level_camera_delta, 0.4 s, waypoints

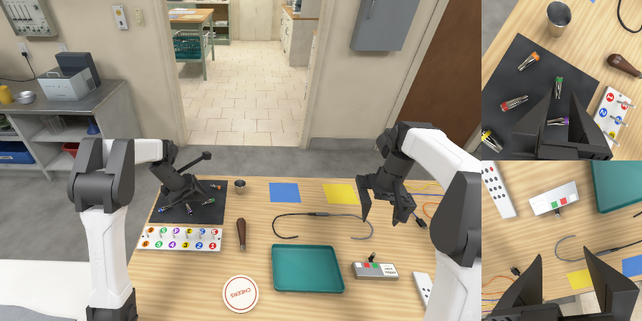R 376 539 420, -1 100 -1, -99 -1 16, 75. L -123 607 579, 46 89 2, 27 -12 -96, 34. Camera 658, 0 62 78, 100 0 0

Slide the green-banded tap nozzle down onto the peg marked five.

L501500505500495499500
